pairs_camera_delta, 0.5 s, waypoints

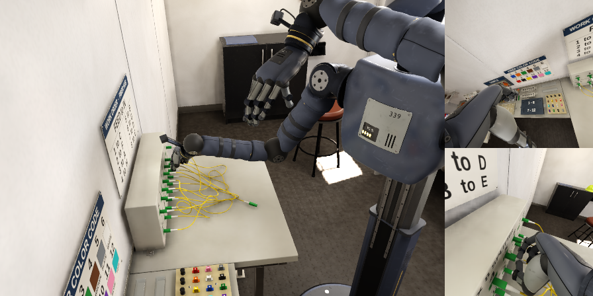R -202 82 1324, -40 80 45, -9 -52 85, 0, tips 17 38 105, 20 53 107, 6 45 63, -11 43 56, -22 42 51. L 104 -84 723, 5 85 53, 84 -32 44, 96, tips 15 12 123, 21 -106 124, 4 -106 125, -13 -107 122, -28 -104 102. Base. Camera 1787, -5 -85 -53

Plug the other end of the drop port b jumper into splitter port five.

R: position x=+8 y=-11 z=-5 rotation rx=+0.1 ry=-0.1 rz=-0.3 grip=+4 thumb thumb_x=+0 thumb_y=-7 thumb_z=+1 index index_x=-1 index_y=+7 index_z=+0 middle middle_x=+0 middle_y=+0 middle_z=+2 ring ring_x=+1 ring_y=+0 ring_z=+1 little little_x=+0 little_y=+0 little_z=+0 | L: position x=-1 y=+1 z=-1 rotation rx=+0.1 ry=+0.1 rz=-0.1
